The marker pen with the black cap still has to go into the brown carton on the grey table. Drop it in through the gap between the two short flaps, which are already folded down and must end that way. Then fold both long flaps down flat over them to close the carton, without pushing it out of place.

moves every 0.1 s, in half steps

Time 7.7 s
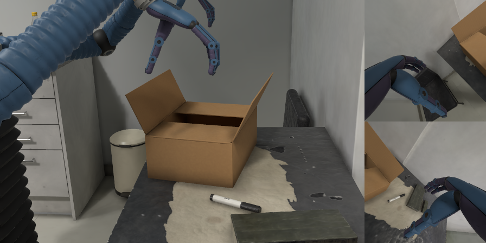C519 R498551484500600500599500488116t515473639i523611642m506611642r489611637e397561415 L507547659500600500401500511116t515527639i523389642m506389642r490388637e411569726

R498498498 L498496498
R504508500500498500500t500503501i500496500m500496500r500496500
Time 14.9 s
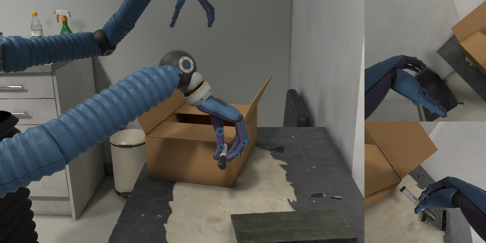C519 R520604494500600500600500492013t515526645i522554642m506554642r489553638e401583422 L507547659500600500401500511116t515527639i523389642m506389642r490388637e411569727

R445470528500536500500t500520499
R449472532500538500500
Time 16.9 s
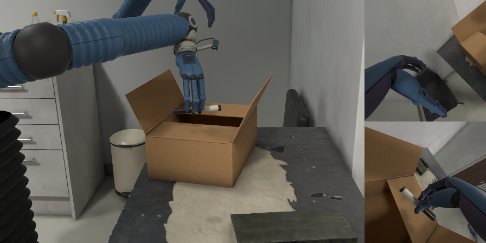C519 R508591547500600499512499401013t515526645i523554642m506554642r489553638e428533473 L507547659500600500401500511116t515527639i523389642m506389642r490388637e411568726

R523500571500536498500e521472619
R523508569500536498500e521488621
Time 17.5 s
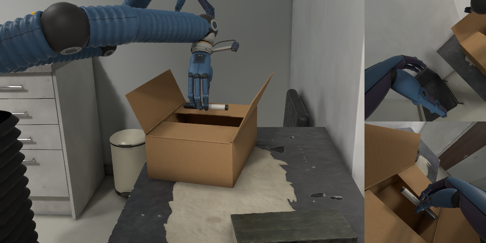C519 R514597565499600500476500403013t515526645i523554642m506554642r489553638e432528503 L507547659500600500401500511116t515527639i523389642m506389642r490388637e411569726

R502536506
R496528502
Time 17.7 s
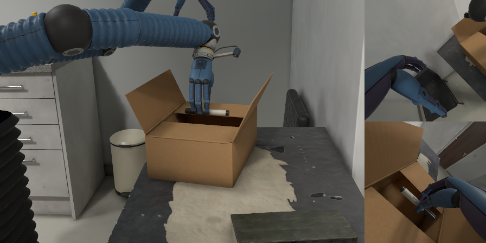C519 R515601566499600500474500403013t515526645i523554642m506554642r489553638e432529505 L507547659500600500401500511116t515527639i523389642m506389642r490388637e411568726

R496512498
hold
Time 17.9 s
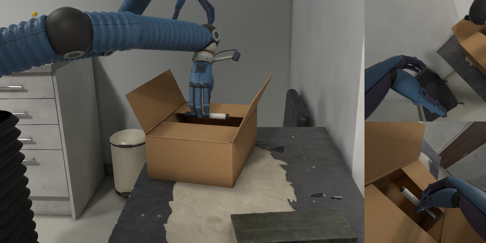C519 R514603566499600500475500403013t515526645i523554642m506554642r489553638e433530505 L507547659500600500401500511116t515527639i523389642m506389642r490388637e411568726

hold
Rt499515499i499492497m500497499r500497499
R498498498t500505500i500497499m500499500r500499500
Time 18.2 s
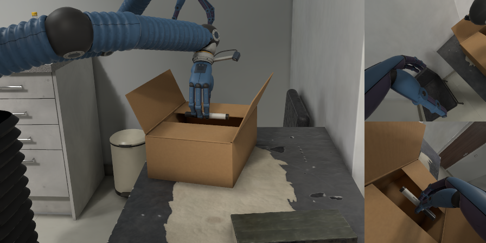C519 R514603566499600500475500403013t515526645i523554642m506554642r489553638e433530505 L507547659500600500401500511116t515527639i523389642m506389642r490388637e411568726

Rt500499500i500501500m500501500r500501500
hold
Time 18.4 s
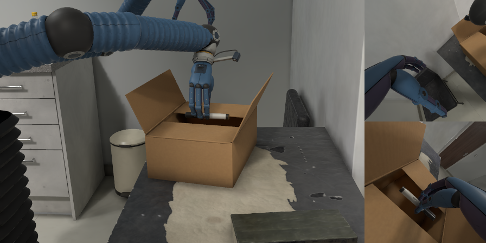C519 R515603566499600500475500403015t515524645i524555643m506555643r489554638e433530505 L507547659500600500401500511116t515527639i523389642m506389642r490388637e411568726

Ri500501500r500501499
Rt500500501i500501500m500501500r500501500
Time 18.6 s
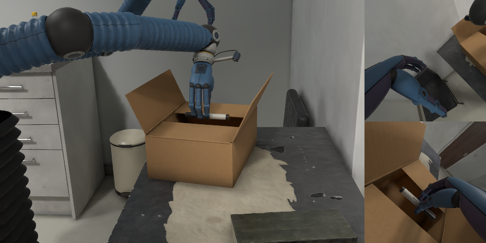C519 R515603566499600500475500403017t515524645i523556643m506556642r489555638e433530505 L507547659500600500401500511116t515527639i523389642m506389642r490388637e411568726

Rt500497501i500503500m500503500r500503500
Rt500493500i499508500m500508500r500508500
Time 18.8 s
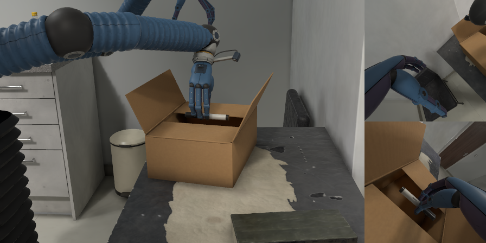C519 R515603566499600500475500403019t515523645i523557643m506557642r489556638e433530505 L507547659500600500401500511116t515527639i523389642m506389642r490388637e411568726

Rr500509500
Rt500497499
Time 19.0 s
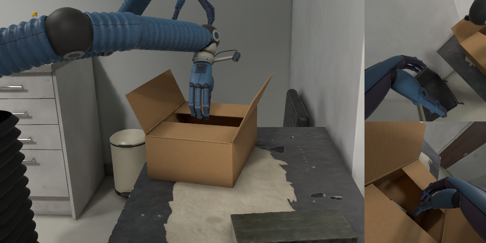C519 R515603566499600500475500403030t515518645i523563643m506563642r489562638e433530505 L507547659500600500401500511116t515527639i523389642m506389642r490388637e411568726

Rt500501500
Rt500502500
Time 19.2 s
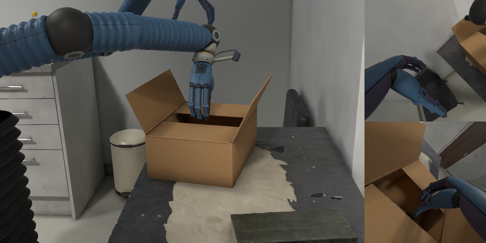C519 R515603566499600500475500403031t515518645i523564643m506564642r489564638e433530505 L507547659500600500401500511116t515527639i523389642m506389642r490388637e411568726

hold
hold
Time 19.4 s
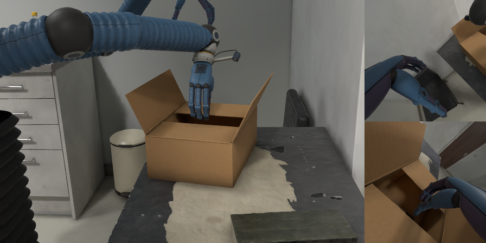C519 R515603566499600500475500403030t515519645i523564643m506564642r489565638e433530505 L507547659500600500401500511116t515527639i523389642m506389642r490388637e411568726

R488476501e497484518
R478452505e491464516
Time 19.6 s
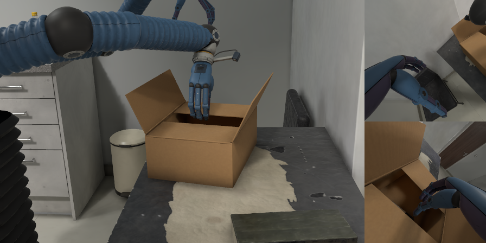C519 R514602566499600500475500403030t515519645i523564643m506564642r489565638e432529505 L507547659500600500401500511116t515527639i523389642m506389642r490388637e411568726

R459428514e481436517
R441420521e473422517
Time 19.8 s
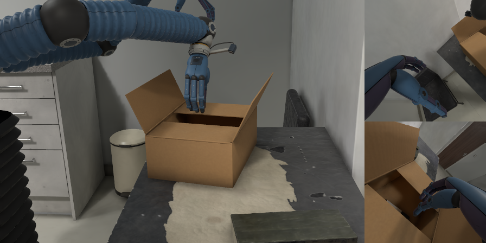C519 R510595568500600500475500403030t515519645i523564643m506564642r489565638e430521505 L507546659500600500401500511116t515527639i523389642m506389642r490388637e411568726

R429418527e469420515
R423418529500500500500e465418518
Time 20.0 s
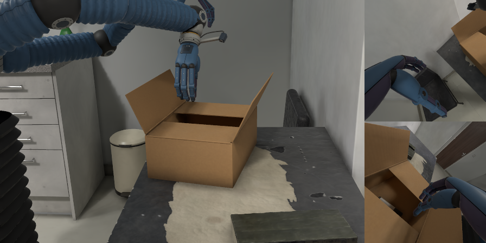C519 R505589570500600500475500403030t515519645i523564643m506564642r489565638e426511505 L507547659500600500401500511116t515527639i523389642m506389642r490388637e411569726

R421422530e463424516
R416426532e469442511
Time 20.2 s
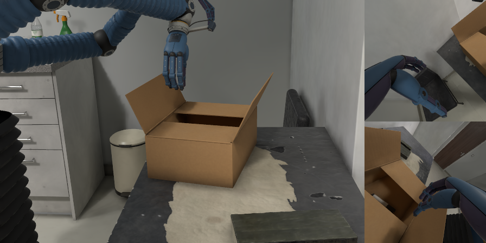C519 R495579574501600500475500403030t515519645i523564643m506564642r489565638e422501506 L507547659500600500401500511116t515527639i523389642m506389642r490388637e412568726

R410436532e474452507
R404448534e461438518
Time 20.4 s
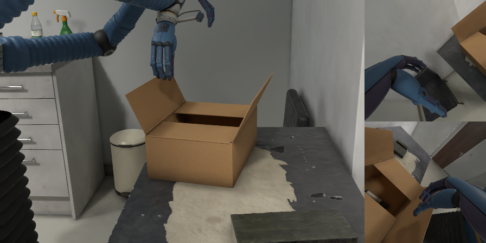C519 R488574577501600500475500403030t515519645i523564643m506564642r489565638e418495505 L507547659500600500401500511116t515527639i523389642m506389642r490388637e412568726

R400466536e461440524
R404482536e475462519
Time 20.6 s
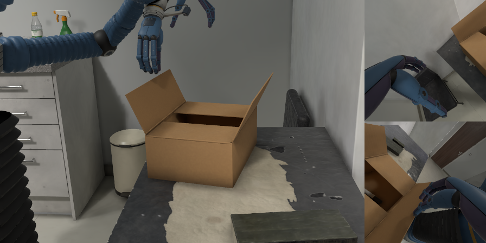C519 R476569581501600500475500403030t515519645i523564643m506564642r489565638e413487507 L507547659500600500401500511116t515527639i523389642m506389642r490388637e412569726

R423510527e494492510
R447536516e510512510
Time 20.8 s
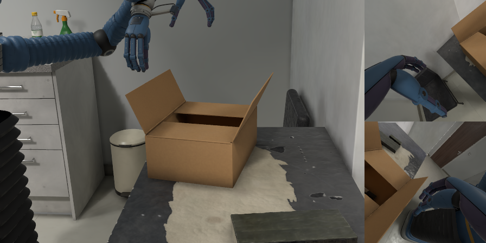C519 R467569585501600499475500403030t515519645i523564643m506564642r489565638e411484507 L507546659500600500401500511116t515527639i523389642m506389642r490388637e412568726

R478564505e524532511
R502570498e529540513
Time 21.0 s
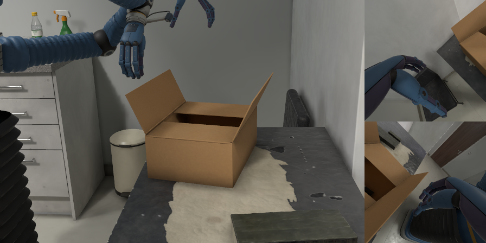C519 R464576586500600499475500403030t515519645i523564643m506564642r489565638e412486507 L507547659500600500401500511116t515527639i523389642m506389642r490388637e412568726

R527556489e536554502
R547528480e534554498
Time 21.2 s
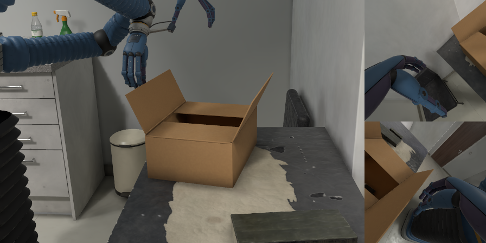C519 R467583585500600500475500403030t515519645i523564643m506564642r489565638e415491507 L507547659500600500401500511116t515527639i523389642m506389642r490388637e412569726

R565504471
R578492467
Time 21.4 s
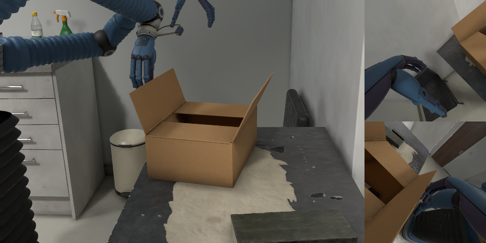C519 R474584582499600500475500403030t515519645i522564643m506564642r489565638e418495506 L507547659500600500401500511116t515527639i523389642m506389642r490388637e412569726

R586496466i501500499
R584512468
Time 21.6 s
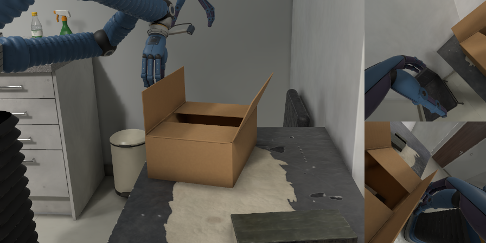C519 R483583579499600500475500403030t515519645i523564642m506564642r489565638e419498506 L507546659500600500401500511116t515527639i523389642m506389642r490388637e412569726

R582524468e538570506
R577532469e540580504
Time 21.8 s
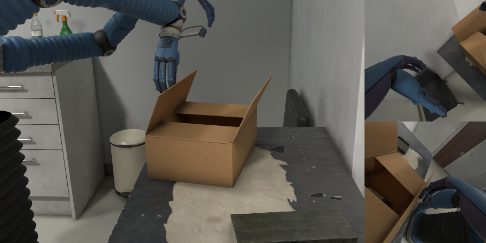C519 R492586576499600500475499403030t515519645i523564642m506564642r489565638e423504506 L507547659500600500401500511116t515527639i523389642m506389642r490388637e412569726

R567544471e538582506
R553552476e536582508
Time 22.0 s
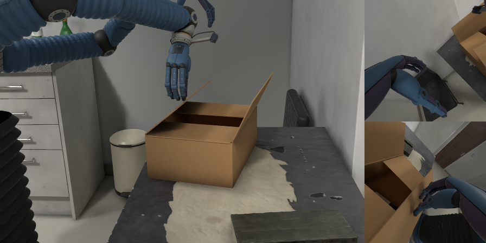C519 R500591573499600500475500403030t515519645i523564642m506564642r489565638e426511506 L507547659500600500401500511116t515527639i523389642m506389642r490388637e412569726

R539548484e526566509
R527540489e517550513
